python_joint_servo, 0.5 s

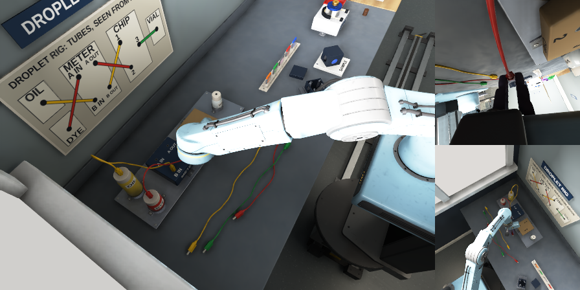R joints -47 60 -21 63 -43 103 -65, 568 282 901, -9 -63 -77, 93 -32 16, 12. Torso joints 495. Camera 351 620 1545, 32 -41 -85, -84 -54 -6
arm.servo_j([-0.827, 1.048, -0.371, 1.105, -0.758, 1.803, -1.128])
arm.gripper.move(0.012)
torso.move(0.495)

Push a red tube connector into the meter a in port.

arm.servo_j([-0.884, 0.760, -0.342, 1.363, -0.605, 1.118, -0.684])
arm.gripper.move(0.000)
